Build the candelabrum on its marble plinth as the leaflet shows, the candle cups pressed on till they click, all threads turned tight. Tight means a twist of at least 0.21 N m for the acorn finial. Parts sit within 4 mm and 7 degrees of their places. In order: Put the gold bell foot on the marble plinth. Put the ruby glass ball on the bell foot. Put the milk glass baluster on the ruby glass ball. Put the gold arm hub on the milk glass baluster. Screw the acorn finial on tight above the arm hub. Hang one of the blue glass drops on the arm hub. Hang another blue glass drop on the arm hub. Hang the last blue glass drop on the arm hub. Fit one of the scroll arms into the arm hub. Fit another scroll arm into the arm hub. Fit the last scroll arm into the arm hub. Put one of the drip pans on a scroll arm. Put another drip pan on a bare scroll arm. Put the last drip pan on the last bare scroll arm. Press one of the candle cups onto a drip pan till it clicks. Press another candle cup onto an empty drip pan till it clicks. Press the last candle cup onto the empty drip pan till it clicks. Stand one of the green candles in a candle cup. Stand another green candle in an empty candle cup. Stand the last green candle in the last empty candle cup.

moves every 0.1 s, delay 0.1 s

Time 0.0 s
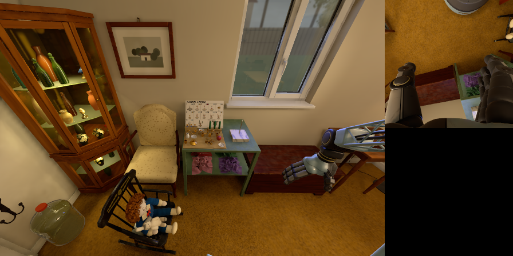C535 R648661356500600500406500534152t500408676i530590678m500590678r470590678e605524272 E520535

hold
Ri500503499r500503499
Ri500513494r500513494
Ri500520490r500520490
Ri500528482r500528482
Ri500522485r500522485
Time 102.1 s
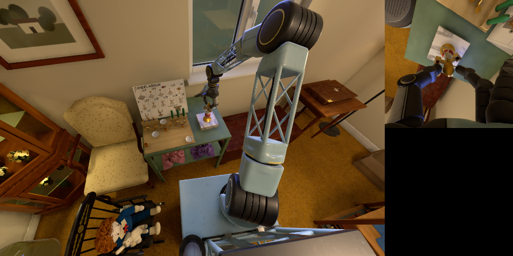C555 R533689438498600502430497572032t500471676i530623659m500526678r470624657e565543356 E493554

R499500500500449501500
R500500500500449501500
R501500500500448500500
R500500500500448500500e528516505
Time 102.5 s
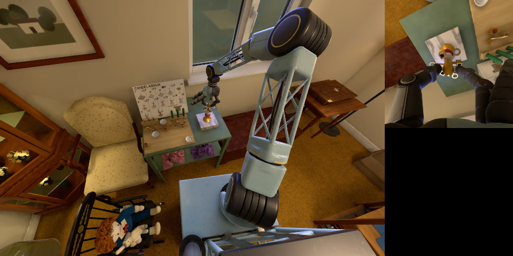C555 R533689438497600500400497507032t500471676i530623659m500526678r470624657e576547357 E493554

R500500500500448500500
R501500500500449501500
R500500500500454501500
R499500500500460500500t500501500m500499500
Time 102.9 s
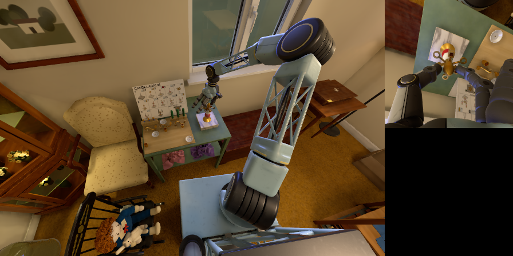C555 R534689438497600498421497439032t500471676i530623659m500526678r470624657e587554359 E493554

R499501500500469500500t500504500m500496500
R499500500500478500500t500505500m500495500
R500500500500488500500t500505500m500495500
Rt500499500m500495500
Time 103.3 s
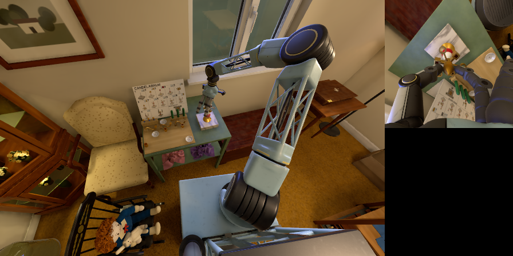C555 R534689438498600498451497413025t500474676i530623659m500523678r470624657e592558360 E493554

Rt500503499m500497499
Rt500511496i500499501m500484494r500496504
Rt500519493i500496504m500473488r500493506
R500500500500503500500t500522491i500492507m500468485r500493506
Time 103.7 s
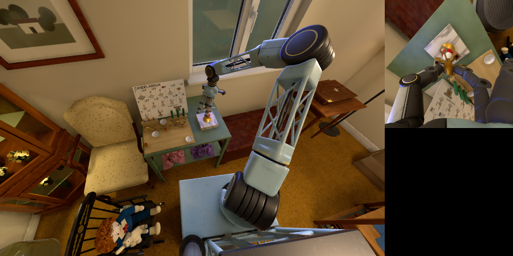C555 R534689438499600498452497412022t500475676i530622659m500521678r470623659e592558361 E493554

R500499499500512500500i500491507r500492506
R500499499500523500500t500521492i500492506r500492506e493494498
R500499499500535500500i500492506r500492506
R500499499500544500500i500493505r500492505
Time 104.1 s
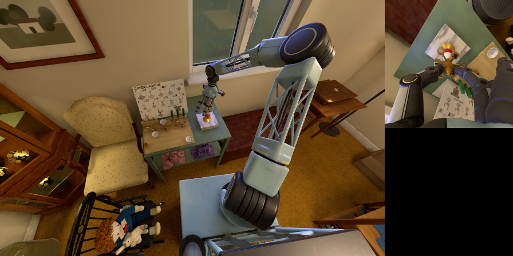C555 R534689438498600498435497424020t500476675i530612667m500520677r470613666e591557360 E493554

R500499499500549499500r500492505
R500499499499551499500i500499501r500494504
R500499499499552500500r500493504e478485496
R500499499500552500500
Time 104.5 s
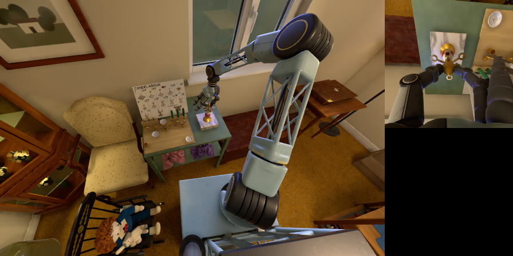C555 R534689438497600499402497482020t500476675i530608671m500520677r470605672e582551359 E493554

R500499499500552500500r500498501
R499499499500552499500r500498501
R499499499500552499500
R499499499500551499500e474490495
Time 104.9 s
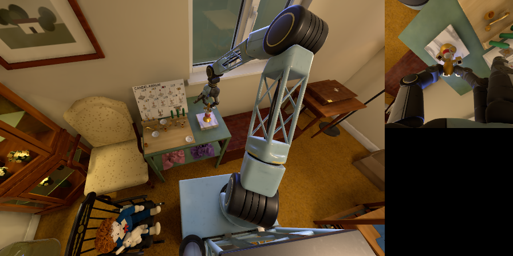C555 R534689439497600501415497552020t500476675i530607671m500520677r470601674e572546357 E493554

R499499499500551500500
R499499499500552500500
R499499499500552500500
R499499499500552499500
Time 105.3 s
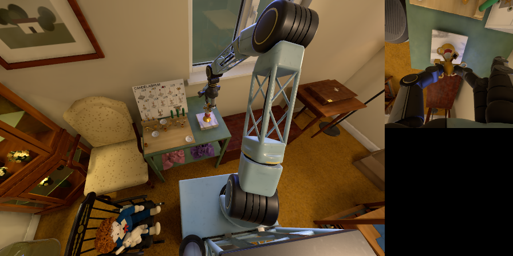C555 R534689439499600503471497596020t500476675i530607671m500520677r470600675e562542356 E493554

R499499499500551499500
R499499499500551499500
R499499500500552500500
R499499500500554500500
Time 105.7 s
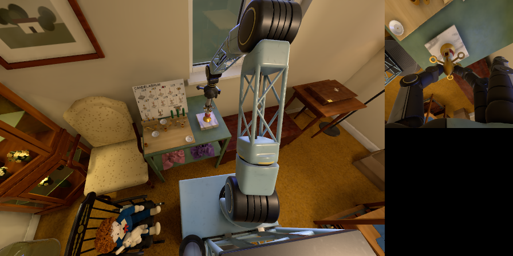C555 R534689438501600503541497591020t500476675i530607671m500520677r470600675e550539355 E493554

R499499500500554500500e473500499
R499499500500553499500
R499499500500549499500
R499499500500543499500
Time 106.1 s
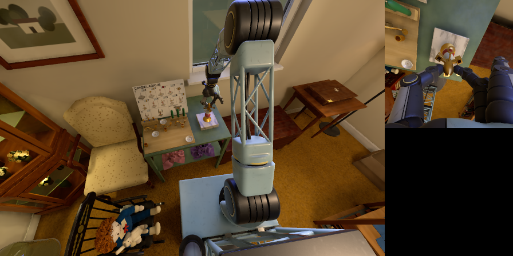C555 R534689438503600501592497539020t500476675i530607671m500520677r470600675e539539354 E493554

R500499501500533500500
R500499501500523500500
R500499501500514500500
hold
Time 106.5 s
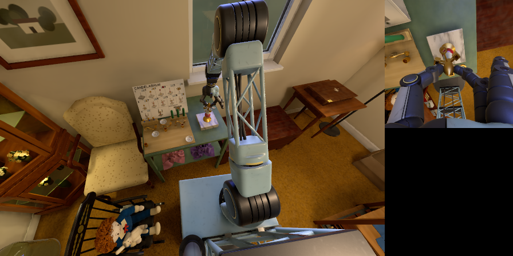C555 R534689438503600500600497498020t500477675i530607671m500520678r470600675e531540354 E493554

hold
R500499501500501500500
R500499501500507500500
R500499501500514500500
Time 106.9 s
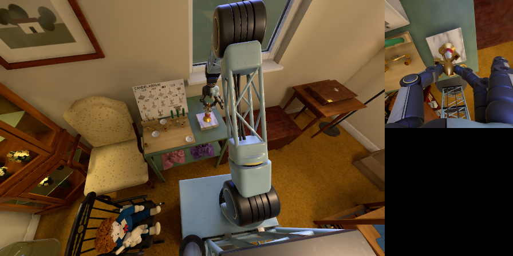C555 R534689438503600500600497494020t500476675i530607671m500520678r470600675e531541354 E493554

R500499501500516500500
R500499501500514500500
R500499501500509500500
hold
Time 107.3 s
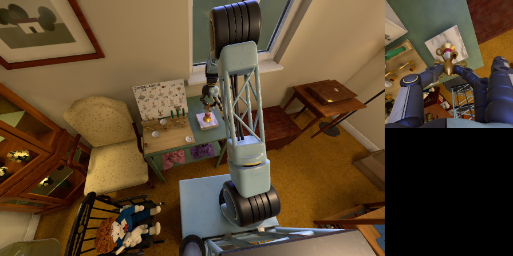C555 R534689438503600499597497474020t500477675i530607671m500520678r470600675e528541354 E493554

hold
R501499500500508500500e500499500
R501499500500515500500
R501499501500517500500
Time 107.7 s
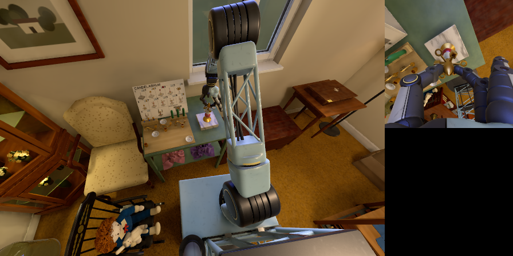C555 R534689438503600499594497467020t500476675i530607671m500520678r470600675e527541354 E493554

R500499501500514500500t500520492i500501499m500470486r500498500
R500499501500509500500
hold
Rr500497501
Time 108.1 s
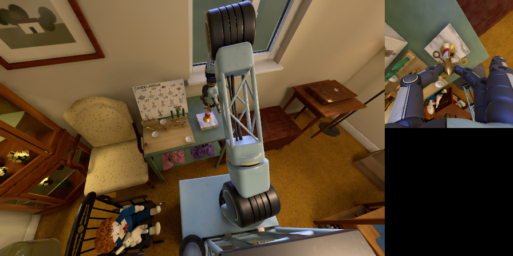C555 R534689438502600498588497452020t500476675i530604673m500520678r470597675e525542354 E493554

hold
hold
R501499500500508500500
R501499500500515500500
R500499500500517500500
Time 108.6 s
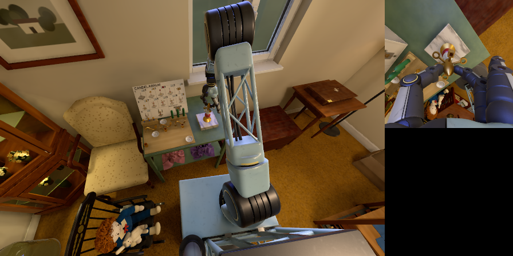C555 R534689438502600498584497446020t500476675i530603673m500520677r470595676e525542354 E493554

R500499500500514500500
R500499500500509500500
hold
hold
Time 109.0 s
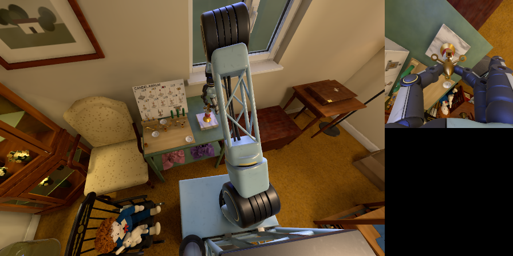C555 R534689438502600498575497434020t500477675i530603673m500520678r470595676e522543354 E493554

hold
hold
R501498500
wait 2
Rt500510497i500503498m500484494
Rt500501500i500501500m500499500
Rt500499500m500501500
hold
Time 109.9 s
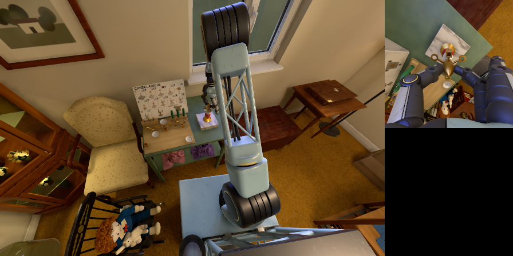C555 R534689438502600498575497434022t500476676i530602674m500521678r470595676e523543354 E493554

Rt500500499m500500499
Rt500500499m500501499r500502499
Rt500498499i500501500m500503499r500504498
Rm500503500
Rt500498499i500502499
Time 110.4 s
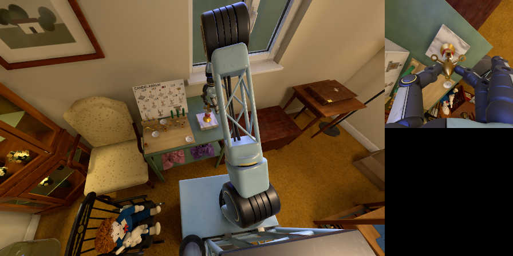C555 R534689438502600498574497433027t500473676i530604673m500523677r470596675e522543354 E493554

Rt500499500
Ri500509494r500511494
Rt500500501r500518489
Ri500513491r500519488
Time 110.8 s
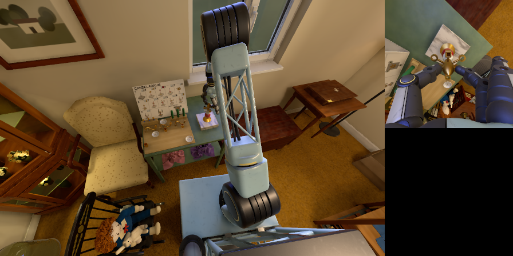C555 R534689438502600498574497433030t500471675i530606671m500525678r470600673e522543354 E493554

Ri500508494r500515489
Ri500506495
Ri500509493r500506495
Rr500504497
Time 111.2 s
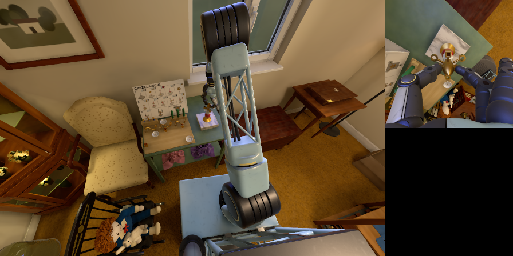C555 R534689438502600498574497433030t500472676i530617664m500525678r470620660e522543354 E493554

hold
hold
R500501500
Ri500501499
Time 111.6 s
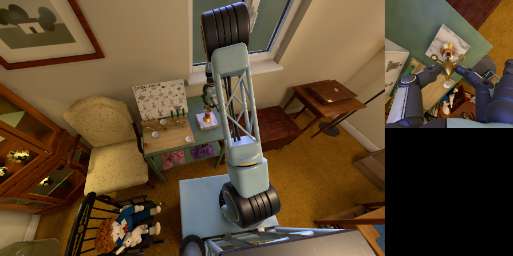C555 R534689438502600498574497433030t500472676i530624658m500525678r470625657e522543354 E493554

hold
hold
R500495500t500498500m500503500
R500491500t500495500m500506500
R500487500
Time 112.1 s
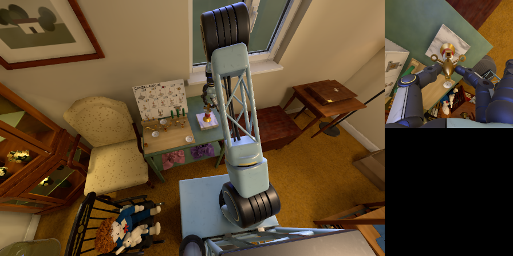C555 R534689438502600498574497433031t500471676i530624657m500526678r470625657e522543354 E493554

R500486499t500499500m500502500
R500488499t500497500m500503500
R500492500499500501500t500494500m500506500
R499501500497499502500t500490500m500509500
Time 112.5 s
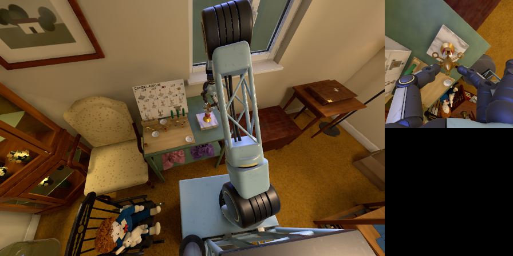C555 R534684438502600498574497433039t500468676i530625657m500530678r470625657e523540352 E493554

R500510500495498502500t500489500m500511500
R500514500t500488500m500511500
R500513499497499501500
R499509499
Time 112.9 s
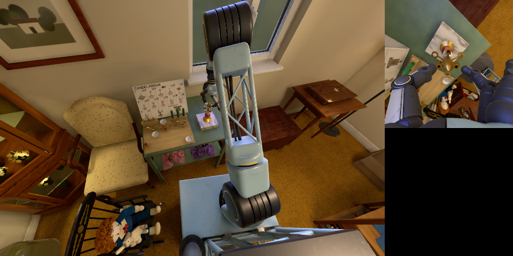C555 R534686438500600493576495435061t500457676i530625657m500542678r470625657e524543354 E493554

R500507500
hold
hold
R500500500
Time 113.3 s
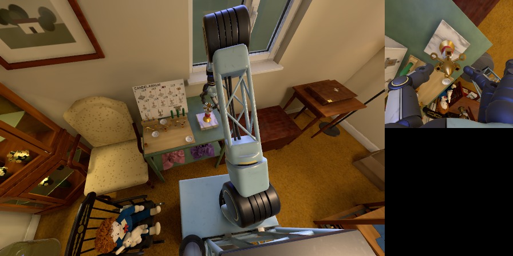C555 R534689438500600492576495435070t500452676i530625657m500546678r470625657e524545357 E493554

hold
hold
R500507500
R501513500501500500500
R501517500
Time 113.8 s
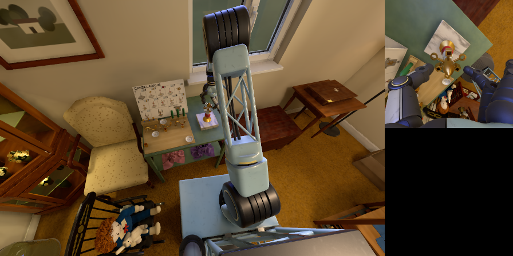C555 R533690438500600492576495435071t500452676i530625657m500546678r470625657e524545357 E493554

R500513500
R500508499
hold
hold
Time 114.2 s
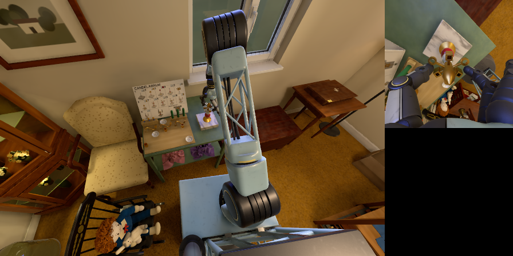C555 R534696438500600493576496435071t500452676i530625657m500546678r470625657e524548359 E493554

Rt500502500m500498500
Rt500505500m500495500
Rt500509500m500492500
Rt500511500m500489500
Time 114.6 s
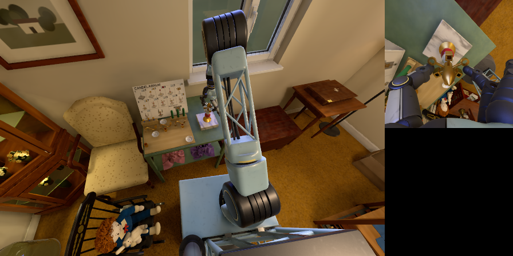C555 R534696438500600493576496435066t500454676i530625657m500543678r470625657e524548359 E493554

Rt500512500m500488500
R500500500t500499500m500488500
Rt500502499m500498499
Rt500507498i500495505m500491497r500495505
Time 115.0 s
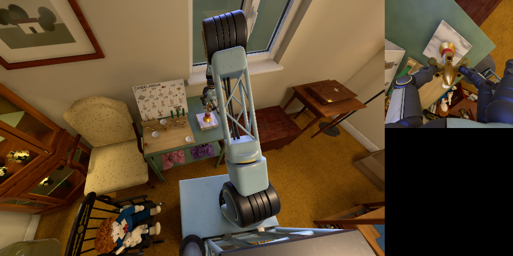C555 R534696438500600493576496435050t500460676i530625657m500533678r470625657e524548359 E493554

Rt500514497i500493506m500485495r500493506
Rt500514497i500493506m500483495r500493506
Rt500515497i500490508m500482495r500492506
Rt500515497i500493505m500482496r500492506
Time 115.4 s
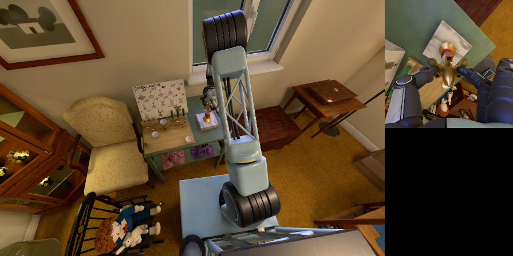C555 R534696438500600493576496435042t500464675i530615665m500529676r470618663e524548359 E493554

Ri500495503r500492506
Ri500497502r500492505
Rm500484495r500492505
R499500498r500493504
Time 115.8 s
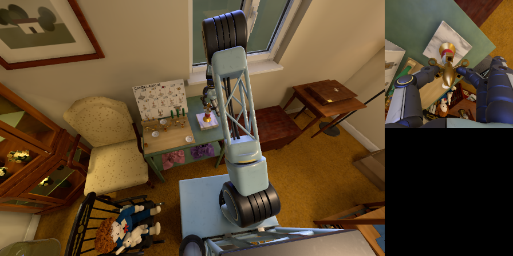C555 R534696438500600493576496436039t500465676i530605672m500527677r470608670e524548359 E493554

Rr500492504
R500500499
Rr500494503
Rr500494503
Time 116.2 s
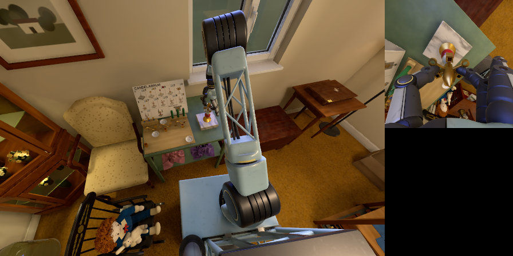C555 R534696439500600493576496436038t500466676i530605672m500527677r470600674e524548359 E493554

R500500499t500515496m500482494
hold
hold
hold
R501499499500506501500
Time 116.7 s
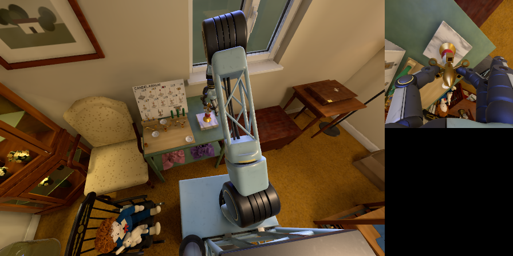C555 R534696439500600493577496436037t500466675i530605672m500527677r470595676e524548359 E493554

R501499499500510501500
R501500499500509500500
R500500499500506500500
hold
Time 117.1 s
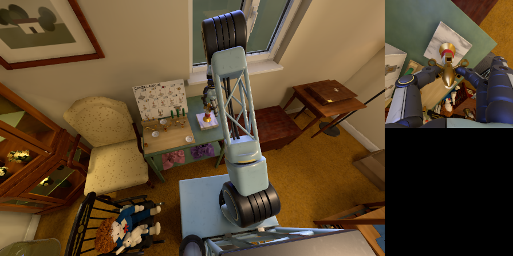C555 R534696439499600493571496430034t500469675i530605672m500526677r470595676e523548359 E493554

R500500499499503500500
hold
hold
hold
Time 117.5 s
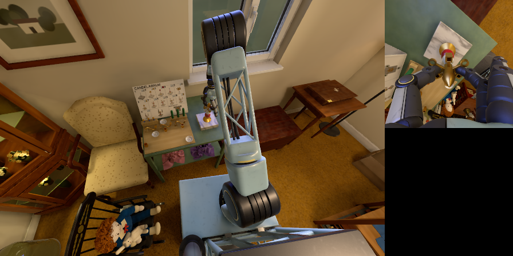C555 R534696439499600493571496430034t500469675i530605672m500526677r470595676e523548359 E493554

R500500500499505500500
R500500500499506500500
R500500499499506500500
R500500499500505500500
hold
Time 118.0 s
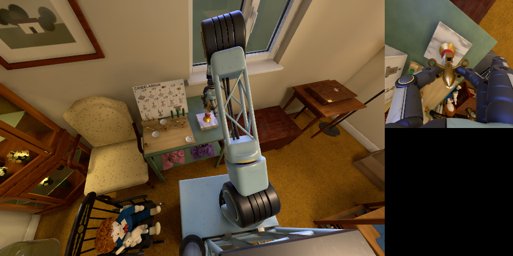C555 R534696439499600493569496428034t500469675i530605672m500526677r470595676e523548359 E493554

R500500499499504500500
hold
hold
hold
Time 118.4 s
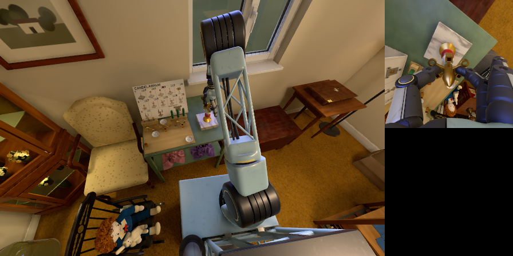C555 R534696439499600493568496427034t500469675i530605672m500526677r470595676e523548359 E493554

Rt500506499i500501499m500491498
Rt500501500i500501500m500499500
Rt500499500m500501500
Ri500502499
Rt500499500
Rt500499500i500499501m500500499
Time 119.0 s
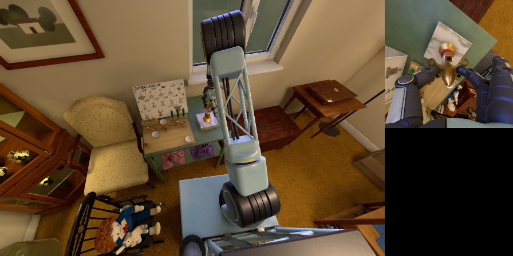C555 R534696438499600493568496427038t500467675i530606672m500529677r470595676e523548359 E493554

Rt500495500i500501500m500504500r500502499
Rt500489500i500509493m500511500r500516492
Rt500483500i500509494m500517501r500522487
Rt500477500i500512491m500521500r500520487
Rt500473500i500512491m500515501r500511491
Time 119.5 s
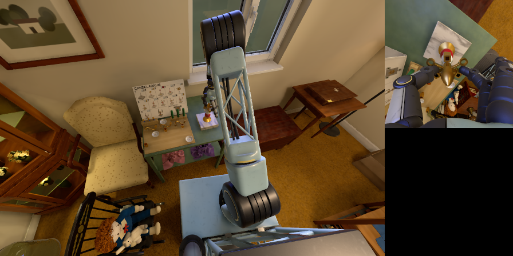C555 R534696438499600493567495426050t500464675i530612668m500538677r470609670e523548359 E493554

Rt500471500i500510492m500506501r500509493
Rt500471499r500507495
Rt500479499m500498500
Rt500503501i500501499r500505495
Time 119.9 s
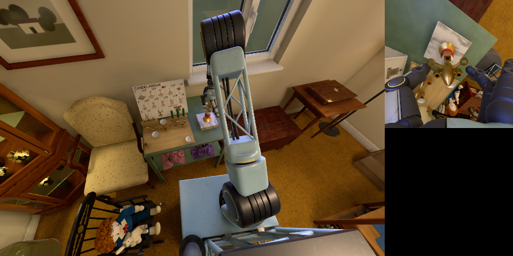C555 R534696438499600493567496425088t500440675i530624658m500551678r470618663e523548359 E493554

R499499499t500512502r500505495
Rt500515501
Ri500502498
R500499499
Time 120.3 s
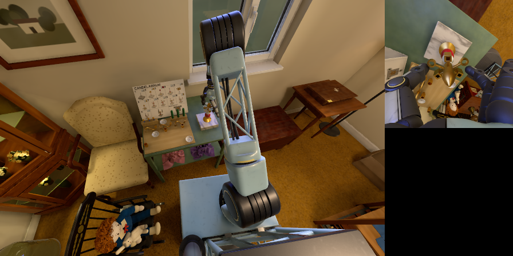C555 R534696438499600492566495425083t500443676i530623658m500550678r470623658e522548359 E493554

hold
hold
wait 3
R500494500
R500488500t500502500i500502498m500498500
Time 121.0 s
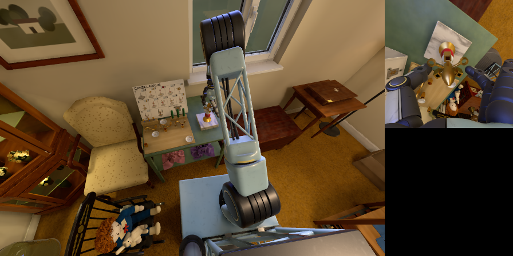C555 R534696438499600493566495425079t500448676i530623659m500550678r470624657e522548359 E493554

R500486500501499500500t500505500m500495500
R500488500501497500500t500508500m500491500
R500493500501495500500t500511500m500489500e505494495
R500496500501493499500t500512500m500488500e504496497
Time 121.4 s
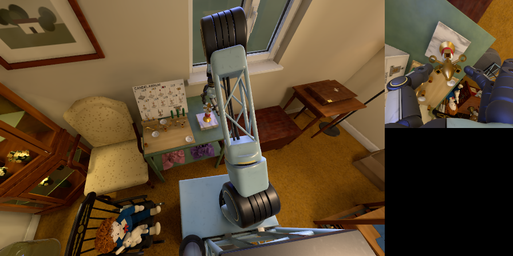C555 R534691438499600493567496426071t500451676i530622659m500546678r470624657e523545357 E493554

R500499499501492499500t500512500m500488500
R499499500502491499500t500503500m500499500
R500499500502491499500t500504500i500502498m500493499r500498502
R500498500502491499500t500501500i500503497m500498500r500501500
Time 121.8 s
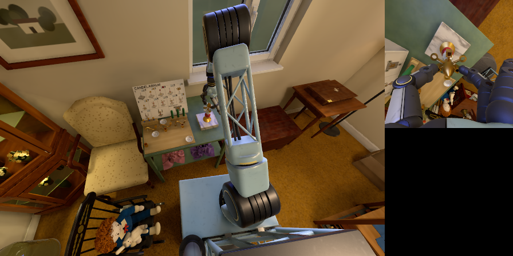C555 R534690438500600495575496434047t500463676i530622660m500533678r470624657e524544356 E493554

R500498500502492499500t500505500m500495500
R500499499502492499500t500505500
R500499499501494499500i500503497m500494499r500498502
R500499500501495500500t500508498i500499501m500486496r500495504
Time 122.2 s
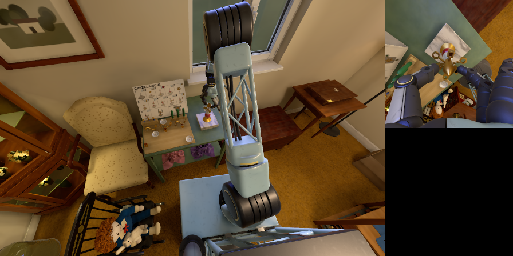C555 R534689438502600498582497443041t500466676i530621660m500530678r470625656e524542354 E493554

R500499500501497500500t500500501i500504497m500499500r500499500
R501500500501498500500t500500501m500505501r500501499
Rt500498501m500508502
R500500500500499500500m500504501
